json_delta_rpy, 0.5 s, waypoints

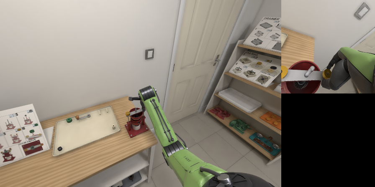R 606 -310 1045, 0 0 -100, 87 -50 0, 19, tips 15 23 124, 15 71 125, 6 44 74, -10 40 66. Base. Camera 127 -40 1581, 71 -36 -61, -46 -89 0

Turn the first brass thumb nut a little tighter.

{"arm": {"position": {"x": -0.3, "y": 0.9, "z": 4.7}, "thumb": {"thumb_x": -0.3, "thumb_y": 0.0, "thumb_z": 0.0}, "index": {"index_x": -0.2, "index_y": 0.2, "index_z": 0.0}, "middle": {"middle_x": 0.0, "middle_y": 0.4, "middle_z": -0.7}, "ring": {"ring_x": 0.0, "ring_y": 0.1, "ring_z": -0.2}}}
